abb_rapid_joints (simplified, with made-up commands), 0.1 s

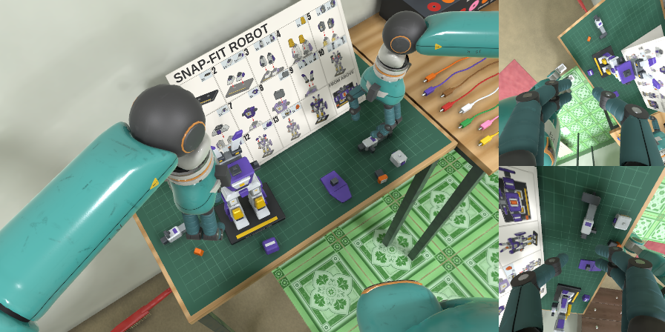R joints 81 71 -76 92 -78 73 21, 495 -274 108, -1 20 -98, -97 -26 -4, 39, tips 0 -29 145, 12 28 147, -12 28 146. L joints 128 61 -91 106 -59 87 31, 404 117 335, 1 0 -100, 80 -60 1, 30, tips 0 24 146, 12 -23 147, -12 -23 147. Torso joints 477. Base. Camera 142 137 898, 46 -16 -88, -52 -84 -12
T_ROB_R: MoveAbsJ [80.8,70.9,-75.6,91.8,-77.9,72.6,20.8], v10, fine, tool0;
T_ROB_R: g_MoveTo 39.4;
T_ROB_R: Set_thumb [0.0,-28.9,145.3];
T_ROB_R: Set_index [11.5,27.6,146.6];
T_ROB_R: Set_middle [-11.5,27.7,146.3];
T_ROB_L: MoveAbsJ [127.8,61.4,-90.8,105.8,-59.1,86.6,31.0], v10, fine, tool0;
T_ROB_L: g_MoveTo 30.0;
T_ROB_L: Set_thumb [0.0,24.3,145.7];
T_ROB_L: Set_index [11.5,-22.9,146.8];
T_ROB_L: Set_middle [-11.5,-22.7,146.8];
Set_torso [476.6];
Set_base [0.0,0.0,0.0];

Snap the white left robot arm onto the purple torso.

T_ROB_R: MoveAbsJ [76.7,72.7,-76.4,88.6,-76.4,70.0,27.6], v300, fine, tool0;
T_ROB_R: Set_thumb [0.0,-28.9,145.2];
T_ROB_R: Set_index [11.5,27.9,146.7];
T_ROB_R: Set_middle [-11.5,27.4,146.3];
T_ROB_L: MoveAbsJ [127.7,61.4,-90.8,105.7,-59.1,86.6,31.0], v10, fine, tool0;
T_ROB_L: Set_thumb [0.0,24.4,145.6];
T_ROB_L: Set_index [11.5,-22.7,146.8];
T_ROB_L: Set_middle [-11.5,-23.4,146.8];
